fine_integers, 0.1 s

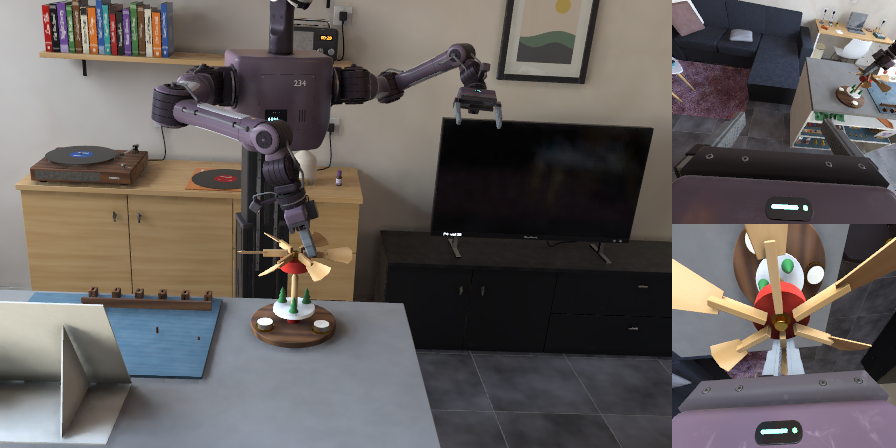R 604 -69 206, 12 34 -93, -95 32 0, 7. L 274 552 420, 79 -30 -53, -32 -95 5, 110. Base. Camera 2029 -567 855, -87 34 -36, 34 94 5
60364,-6899,20559,-16433,22961,3089,696,27430,55209,41976,25516,-3840,14004,11000,0,0,0

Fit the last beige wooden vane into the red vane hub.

60305,-6977,20478,-16446,22999,3074,2596,27419,55200,41986,25526,-3845,14001,11000,-3,2,-1
